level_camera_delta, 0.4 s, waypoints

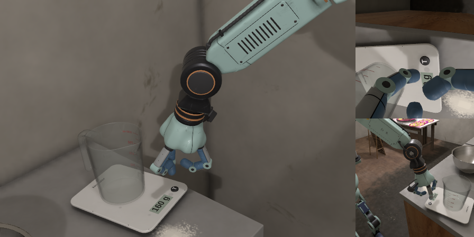R -48 475 690, -29 94 18, 30 26 -92, 10, tips 0 0 146, 17 10 108, -17 10 109. Camera 545, -4 45 89, 100 8 0

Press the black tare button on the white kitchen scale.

R500508499500500500499i500500500m500500500
